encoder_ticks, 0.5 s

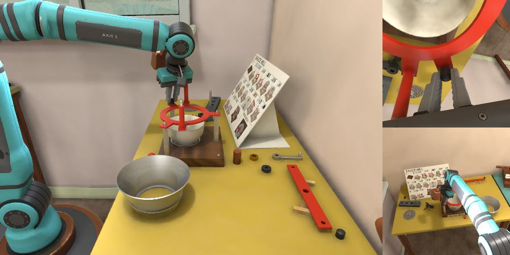R joints 47 -2 102 21 88 -111, 493 -349 155, 18 34 -92, -88 47 0, 16. Base. Camera -187 -900 455, 74 51 -43, 56 -83 -2
2586,2029,3206,2290,3047,781,16,0,0,2048

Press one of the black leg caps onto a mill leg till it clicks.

2583,2032,3227,2291,3024,774,0,0,0,2048
